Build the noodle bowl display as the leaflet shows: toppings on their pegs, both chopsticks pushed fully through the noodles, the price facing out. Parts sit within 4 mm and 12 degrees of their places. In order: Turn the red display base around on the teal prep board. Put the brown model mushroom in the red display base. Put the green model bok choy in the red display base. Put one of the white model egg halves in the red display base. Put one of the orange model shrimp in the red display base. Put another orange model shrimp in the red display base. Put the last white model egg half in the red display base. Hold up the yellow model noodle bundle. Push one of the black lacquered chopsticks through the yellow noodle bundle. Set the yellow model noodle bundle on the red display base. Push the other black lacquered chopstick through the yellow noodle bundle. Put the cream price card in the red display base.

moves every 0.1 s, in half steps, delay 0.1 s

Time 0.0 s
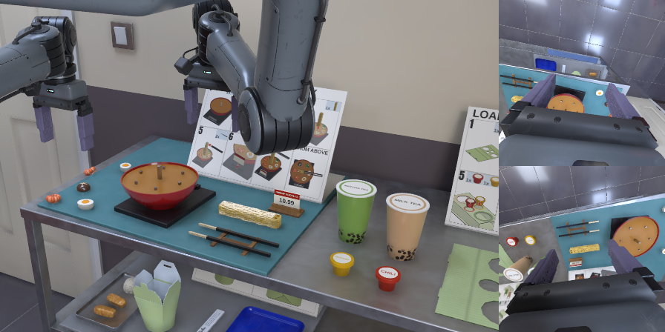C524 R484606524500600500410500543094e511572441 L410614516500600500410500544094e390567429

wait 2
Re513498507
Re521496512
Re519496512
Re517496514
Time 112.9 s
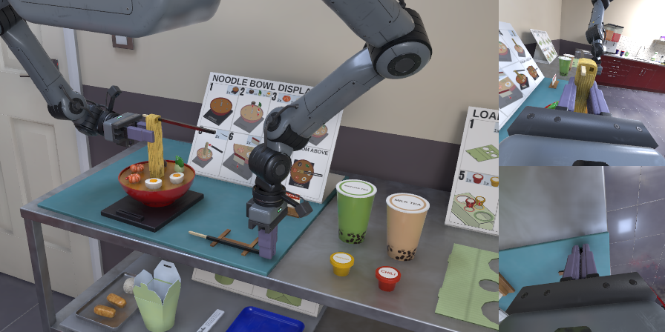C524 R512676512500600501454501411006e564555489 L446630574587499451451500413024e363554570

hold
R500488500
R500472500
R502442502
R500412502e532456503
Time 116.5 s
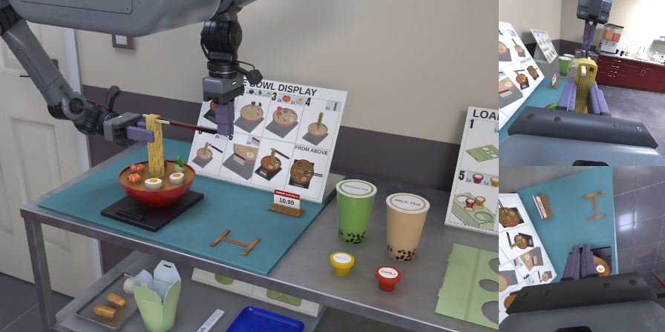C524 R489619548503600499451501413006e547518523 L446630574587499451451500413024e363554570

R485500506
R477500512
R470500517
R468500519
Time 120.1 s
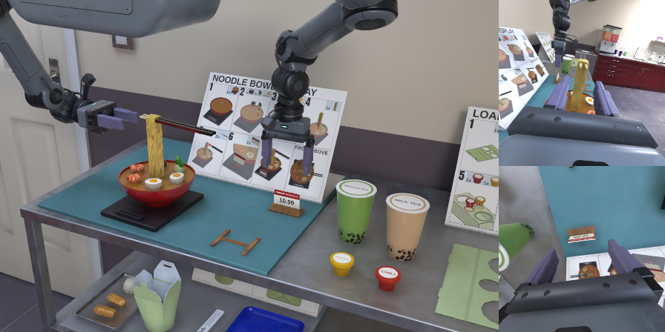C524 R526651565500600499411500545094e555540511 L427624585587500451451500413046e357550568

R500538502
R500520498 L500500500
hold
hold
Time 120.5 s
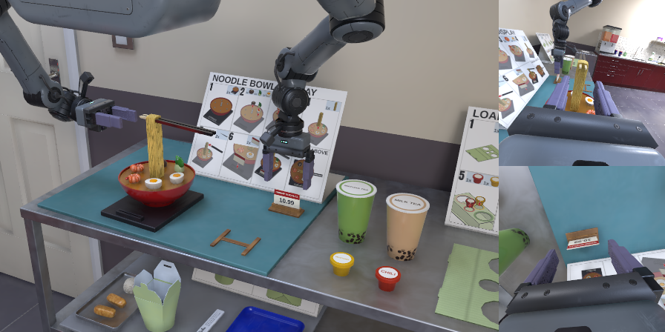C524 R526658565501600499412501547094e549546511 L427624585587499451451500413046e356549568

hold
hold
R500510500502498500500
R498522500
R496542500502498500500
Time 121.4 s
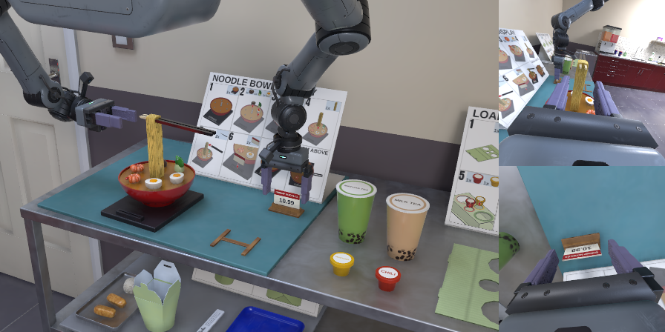C524 R525668565500600501411500546094e543552511 L427624585587500451451500413046e356549568

R500502500
hold
R500500500500500500460
R500500500500500500460
R500500500500500500460
hold
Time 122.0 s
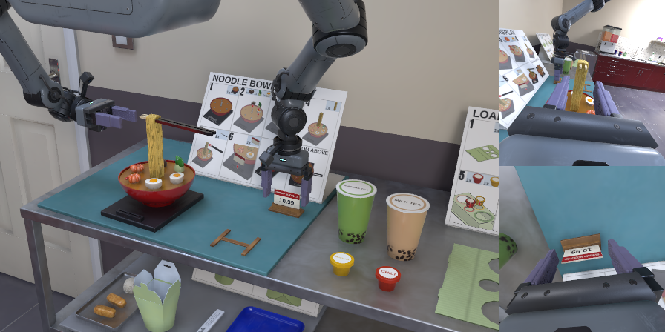C524 R525670565501600501411500546094e542552511 L427624585587499451451500413046e356549568

hold
R500500500500500500460
R500500500500500500460
R500500500500500500490
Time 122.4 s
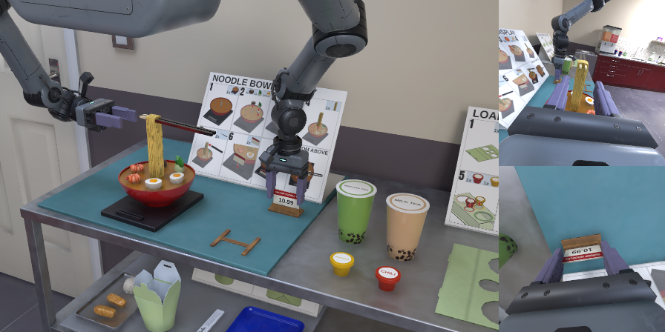C524 R525670565501600501411500546069e542552511 L427624585587499451451500413046e356549568

R500500500500500500490
R500500500500500500490
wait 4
R500488500e510488503
R500472498e524478503
R499450494
R492436481
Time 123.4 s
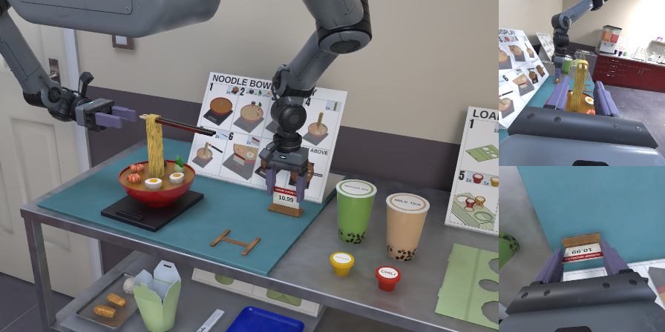C524 R525667565501600501411500546069e545550511 L427624585587500451451500413046e356549568

R475444447504496500500
R459462415508492501500e571484453
R447480396510490499500e558496450
R441490395512488499500e541508452
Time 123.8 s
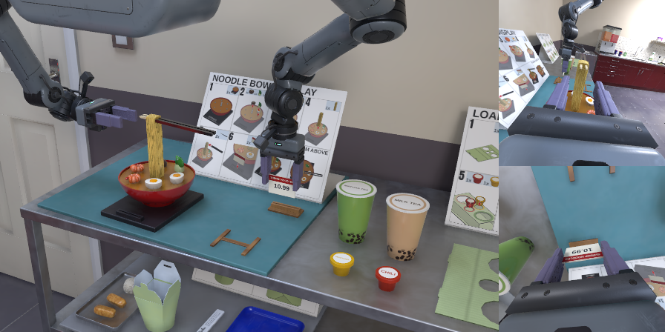C524 R520655554501600505410499543069e559544504 L427624585587499451451500413046e356549568

R435502395512486499500e527518457
R434508397512486499500e514524463
R430514400512488499500e503532468
R425518408512490501500e494546461
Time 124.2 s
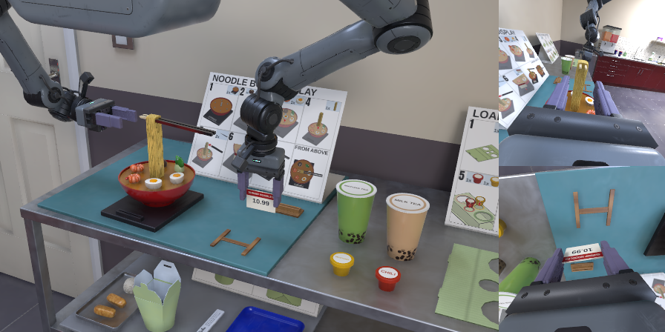C524 R507654531501599514406496534069e566547494 L427624585587499451451500413046e356549568

R428518420510492501500e486554458
R437516433506494501500
R456510457504496500500
R476504479
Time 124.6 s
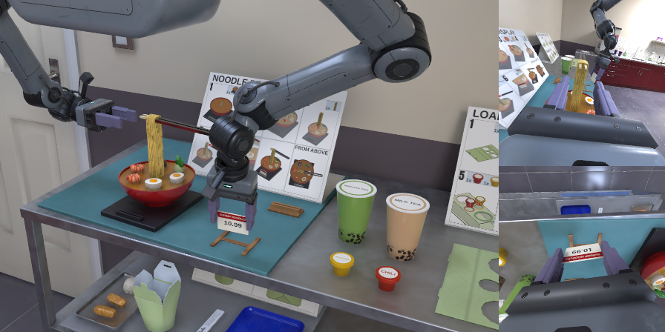C524 R492658513500598521404494527069e563558487 L427624585587499451451500413046e356549568

R491500493
hold
hold
hold
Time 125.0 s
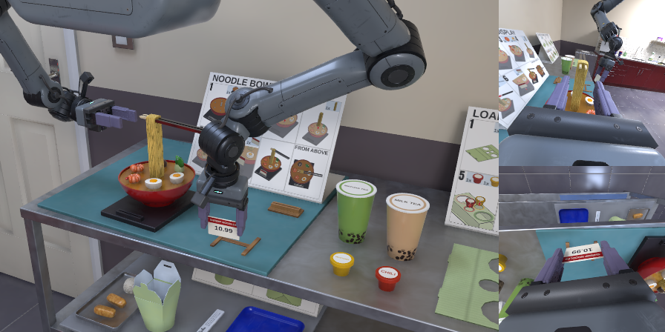C524 R488659511499598522404493527069e562560486 L427624585587499451451500413046e356549568

B499502499
B498510496
B497521491
B496532487
B495542483
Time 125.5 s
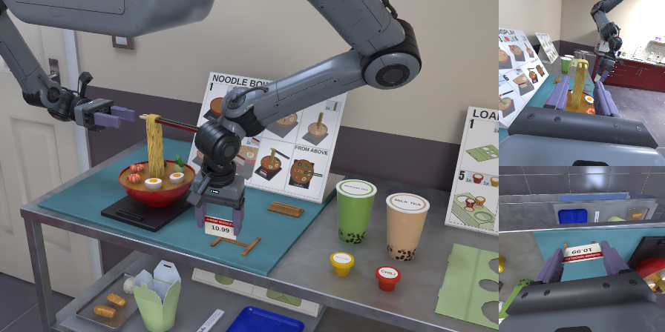C524 R485659512500598522404493528069e558560487 L425624587586499450450500414046e354549571

B495550480
B494557477
B493561475
B493564474
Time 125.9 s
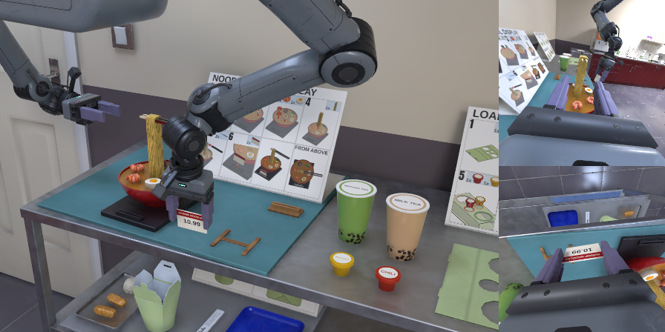C524 R468658519501598522406493534069e539560490 L412624598583499445445500417046e340549586

B493564473
B493563474
B493560475
B494555478
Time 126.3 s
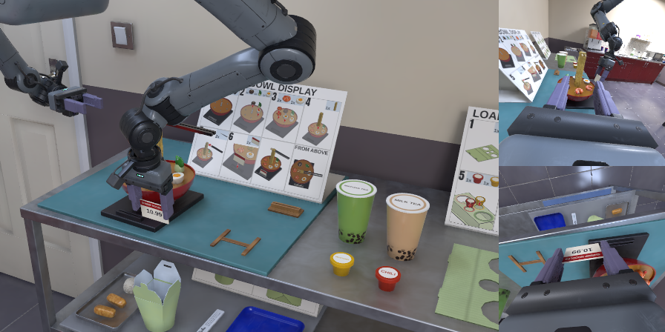C524 R446659530503598522409493541069e515560495 L397624613578499438438500422046e324549607

B495548480
B495540484
B496530487
B498520492
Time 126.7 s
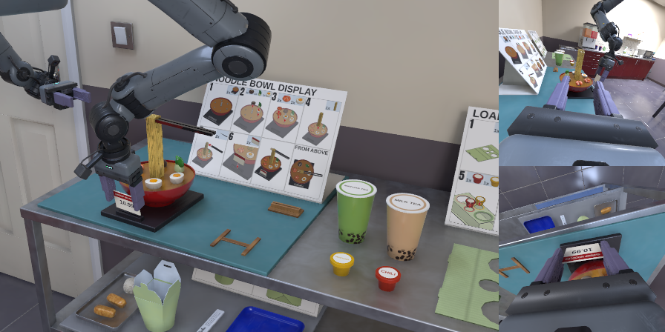C524 R430659540504598522412493547069e496560500 L386624626574500433433500426046e313549624

B499509496
hold
hold
hold
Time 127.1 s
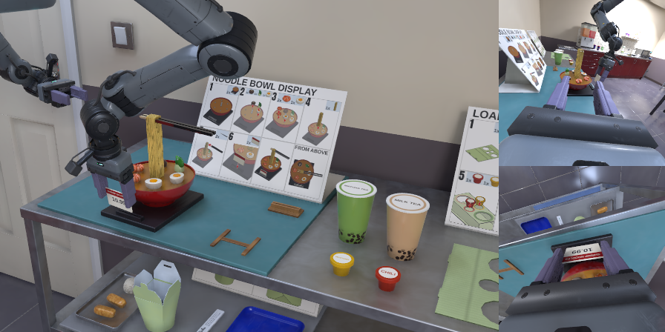C524 R426659542504598521413493548069e492560502 L383624629573500432432500427046e311549629

hold
hold
hold
R503502506
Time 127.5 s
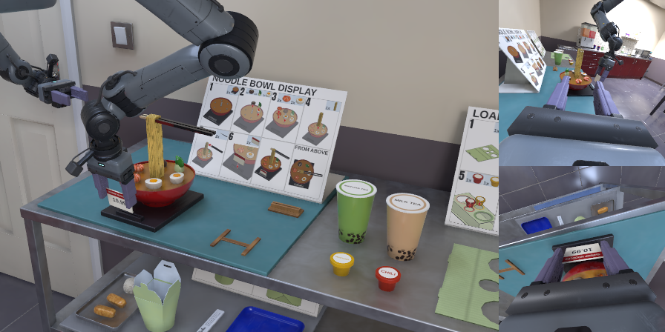C524 R426659542504598521413493548069e492560502 L383624629573499432432500427046e311549628

R505506515
R508514523
R509522527500498500500
R506518519
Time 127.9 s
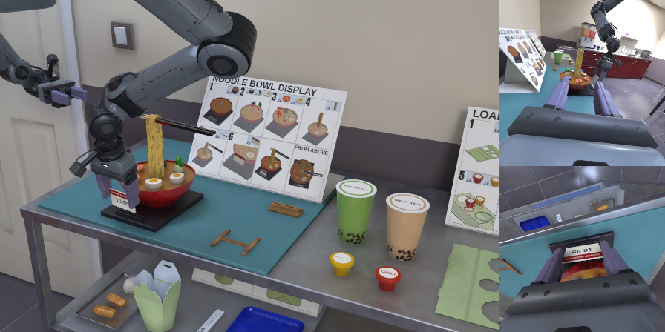C524 R427661546504598521412493548069e491560503 L383624629573499432432500427046e311549628

R503510506
hold
hold
R500500500
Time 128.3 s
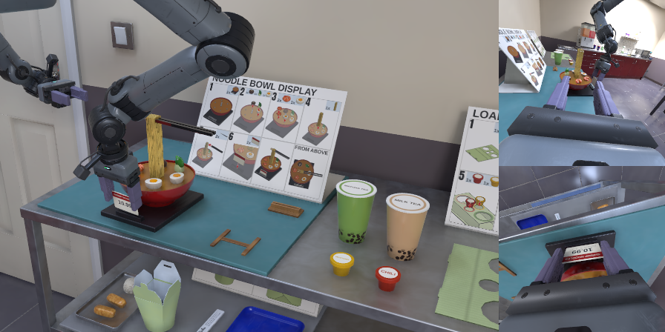C524 R428663547504598522412493547069e491560504 L383624629573499432432500427046e311549629

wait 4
R502504502
R505508507
R505508507
R503506506
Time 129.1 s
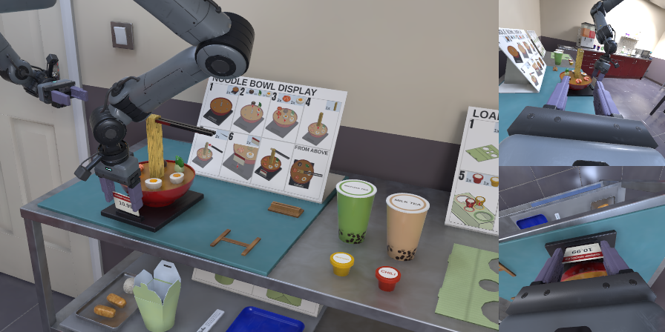C524 R429664548504598521412493547069e490560504 L383624629573499432432500427046e311549629

R502504504
R500504502
hold
R500504500
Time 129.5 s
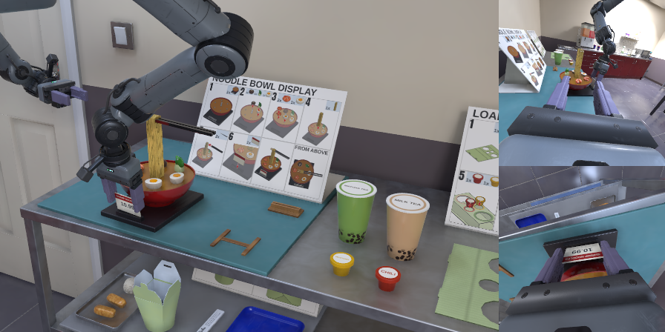C524 R429665549504598522412493547069e490560504 L383624629573499432432500427046e311549629

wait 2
R500502498
R500500496e504496502
R501500494e504496502
Re502498500
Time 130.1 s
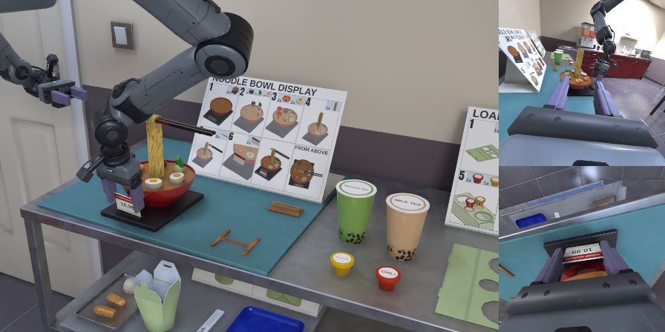C524 R429665549504598522412493547069e490560505 L383624629573499432432500427046e311549629

R500502496496500502500
R502504498492502503500
R502504500488502503500
R500506500486500501500
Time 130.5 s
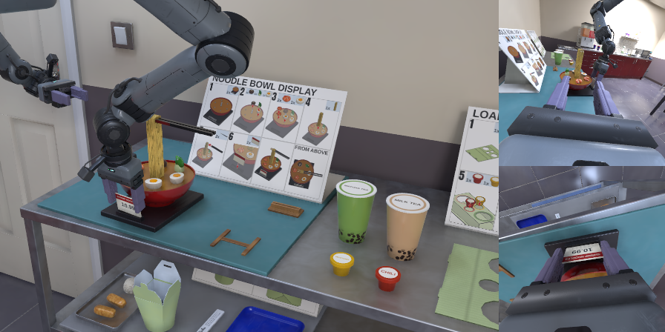C524 R430665549503598519412494548069e490560505 L383624629573500432432500427046e311549629

R500506500482502500500
R500506502482502500500
R500508502484500502500
R500510502487500505500
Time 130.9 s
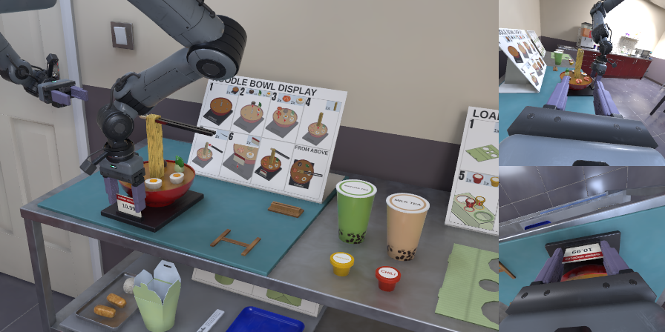C524 R430666550503600507413499549069e486562509 L383624629573500432432500427046e311549629

R500508500491500505500
hold
R498502500
hold
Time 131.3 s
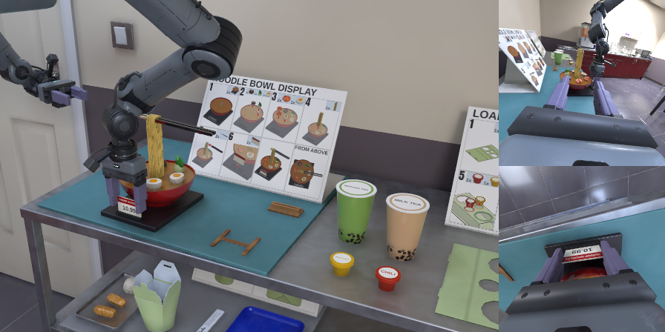C524 R430668550500600501413500549069e484563511 L383624629573499432432500427046e311549629

hold
R498502500500500500517
hold
hold
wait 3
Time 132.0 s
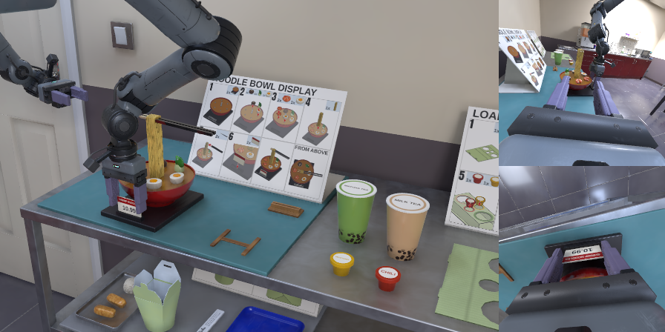C524 R430668550501600501413500549078e484563511 L383624629573499432432500427046e311549629

R502498502
R502490500
R500480500
R502458500e514482503
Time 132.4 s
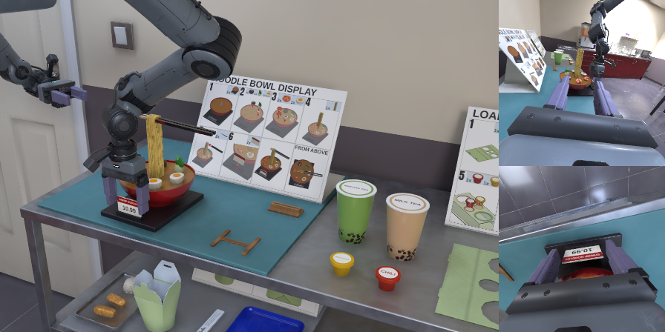C524 R430667550500600501413500549086e484563511 L383624629573499432432500427046e311549629

R506438497e524474503
R520430482e535470490
R532432467e543468474
R541436458e546464463
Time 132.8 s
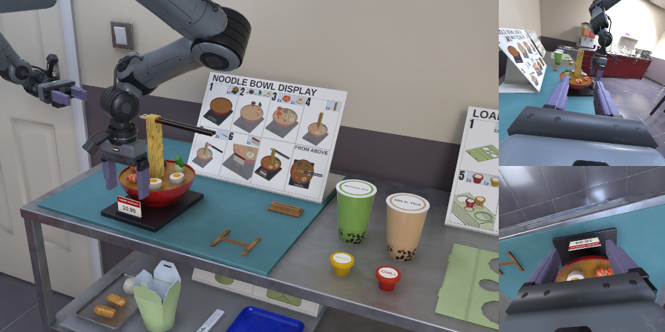C524 R431655548500600501413500549086e490558510 L383624629573500432432500427046e311549629

R543446454e545464456
R538458462
R527470473
R516482484
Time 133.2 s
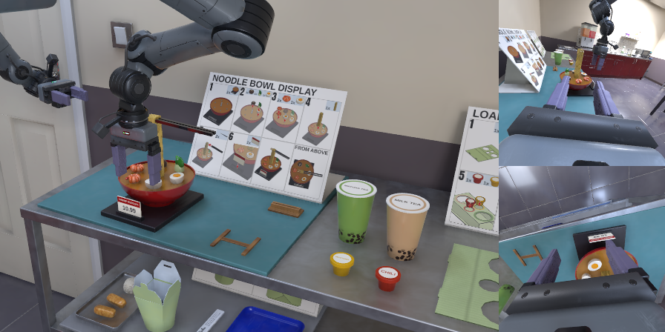C524 R440643539500600501413500549086e499550501 L383624629573499432432500427046e311549628

R507492491
hold
hold
hold
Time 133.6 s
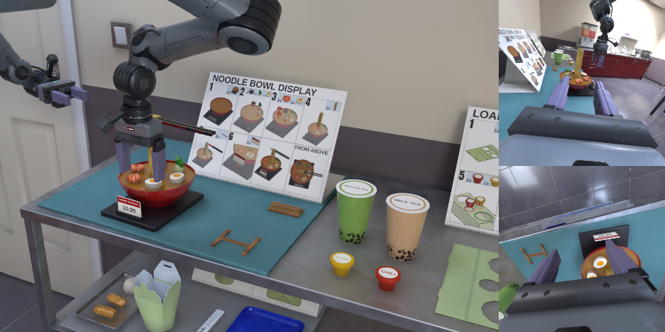C524 R442640537500600501413500549086e501548498 L383624629573499432432500427046e311549628

hold
hold
R502500502
hold
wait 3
